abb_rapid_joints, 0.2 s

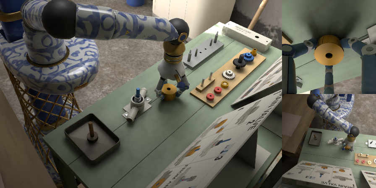R joints 14 63 73 99 -64 70 -139, 467 258 22, 0 2 -100, -82 -58 -1, 50, tips 0 -33 146, 29 17 146, -28 17 146. Torso joints 483. Camera 937 -275 717, -53 46 -71, 63 78 3
MoveAbsJ [14.2,63.3,73.2,99.4,-64.5,70.0,-138.5], vmax, fine, tool0;
g_MoveTo 50.2;
Set_thumb [0.0,-33.2,146.2];
Set_index [28.8,16.8,145.8];
Set_middle [-28.3,16.6,146.4];
Set_torso [482.8];

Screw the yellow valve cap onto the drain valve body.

MoveAbsJ [14.5,62.4,74.1,99.1,-63.4,70.9,-139.0], vmax, fine, tool0;
g_MoveTo 34.3;
Set_thumb [0.0,-20.0,142.7];
Set_index [12.6,7.2,140.2];
Set_middle [-12.2,7.1,139.9];
